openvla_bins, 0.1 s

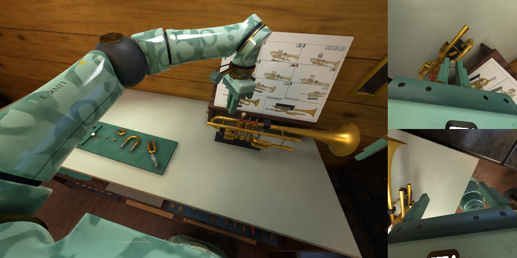R 423 108 284, 0 68 74, 26 71 -65, 110. L 130 -74 474, -1 67 74, -23 -72 65, 15. Base. Head 15 48. Camera 524, 0 -67 -74

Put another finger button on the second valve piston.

128 128 128 128 128 128 255 147 128 123 128 128 128 21 128 128 128 128 128
